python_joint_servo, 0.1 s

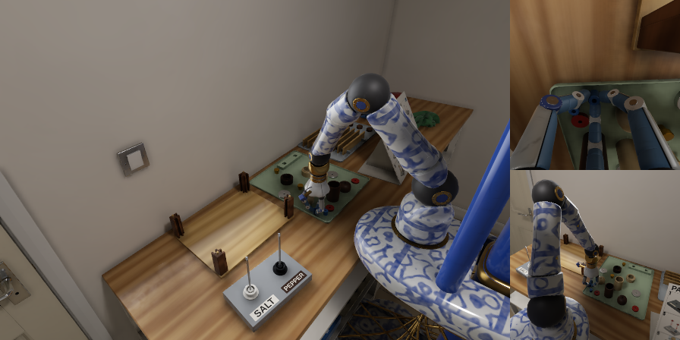R joints -37 34 -35 129 41 28 1, 409 37 25, 0 -1 -100, 85 -52 1, 11, tips 0 -16 146, 11 8 146, -8 5 146. Torso joints 574. Base. Camera -47 794 812, 59 -58 -56, -72 -69 -6
arm.servo_j([-0.648, 0.590, -0.611, 2.250, 0.710, 0.495, 0.022])
arm.gripper.move(0.011)
arm.move_thumb(0.000, -0.016, 0.146)
arm.move_index(0.011, 0.008, 0.146)
arm.move_middle(-0.008, 0.005, 0.146)
torso.move(0.574)
base.move(0.000, 0.000, 0.000)

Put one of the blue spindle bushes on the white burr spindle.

arm.servo_j([-0.753, 0.505, -0.722, 2.244, 0.596, 0.586, 0.131])
arm.gripper.move(0.000)
arm.move_thumb(0.000, -0.008, 0.142)
arm.move_index(0.002, 0.000, 0.140)
arm.move_middle(0.001, -0.001, 0.140)
